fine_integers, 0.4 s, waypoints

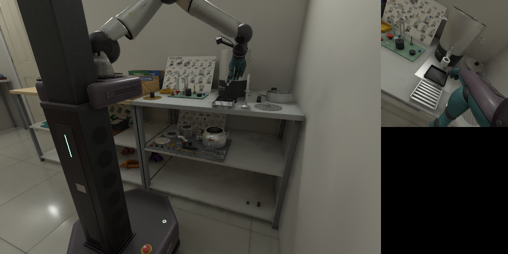R 469 -404 927, 0 21 -98, 100 3 0, 96, tips 15 -21 118, 21 115 119, 4 116 120, -12 117 116, -29 114 96. Base. Camera -484 -578 1044, 86 36 -37, 38 -92 -2
46857,-40440,92699,-20811,-21392,-2224,9600,1514,-2093,11765,2121,11516,11899,387,11567,11951,-1224,11687,11582,-2864,11362,9553,0,0,0

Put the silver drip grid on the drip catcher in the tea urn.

46108,-40489,92130,-20814,-21428,-2215,9600,1503,-2142,11740,2131,11547,11885,387,11579,11925,-1230,11669,11589,-2862,11366,9577,3,71,3
